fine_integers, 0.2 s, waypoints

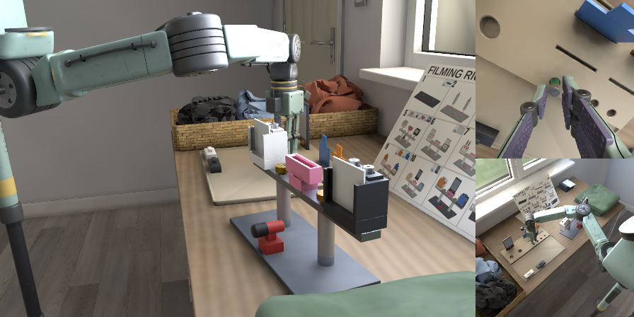R 779 117 67, 0 0 -100, 46 -89 0, 20. Base. Camera 464 -927 376, 17 94 -29, 98 -19 -5
77909,11698,6679,-30460,-7509,-13,2027,0,0,0

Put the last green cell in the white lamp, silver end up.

77941,11736,6608,-30457,-7510,-18,2031,11,-9,-2
